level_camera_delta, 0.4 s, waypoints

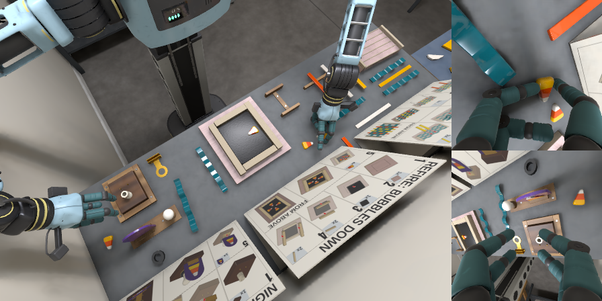R -308 567 33, 37 92 11, -88 38 -27, 35, tips 19 -25 131, 19 26 132, -19 25 131, -19 -25 131. L 329 743 319, -1 92 -38, -3 -38 -92, 20, tips 19 45 132, 19 9 116, -19 21 85, -19 92 115. Base. Camera 739, -1 95 31, 100 1 0

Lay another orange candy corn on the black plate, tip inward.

R500500500500500500501t500500500i500500500m500500500r500500500 L500498500500500500484t500495500i500501499m500500500r500499500 B500500500
